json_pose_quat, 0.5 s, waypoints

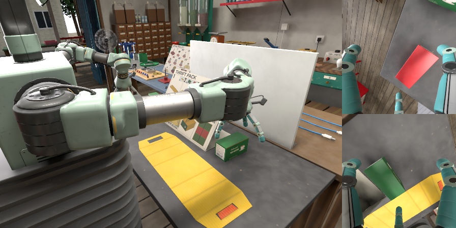R 625 -174 114, 0 -21 -98, -87 -48 10, 142, tips 0 -92 141, 79 46 141, -79 46 141. L 382 489 121, 4 40 -91, 82 -54 -20, 142, tips 0 92 140, 80 -46 141, -80 -46 141. Base. Camera 71 -599 532, 45 78 -44, 85 -52 -4
{"right": {"position": [0.625, -0.174, 0.114], "rotation": [0.091, 0.858, -0.502, 0.054], "gripper": 0.142, "thumb": [0.000, -0.092, 0.141], "index": [0.079, 0.046, 0.141], "middle": [-0.079, 0.046, 0.141]}, "left": {"position": [0.382, 0.489, 0.121], "rotation": [0.175, -0.869, -0.449, -0.111], "gripper": 0.142, "thumb": [0.000, 0.092, 0.140], "index": [0.080, -0.046, 0.141], "middle": [-0.080, -0.046, 0.141]}, "base": [0.000, 0.000, 0.000]}

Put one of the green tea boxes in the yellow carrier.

{"right": {"position": [0.624, -0.181, 0.074], "rotation": [0.089, 0.863, -0.495, 0.052], "thumb": [0.000, -0.080, 0.147], "index": [0.069, 0.040, 0.147], "middle": [-0.069, 0.040, 0.147]}, "left": {"middle": [-0.079, -0.046, 0.141]}}
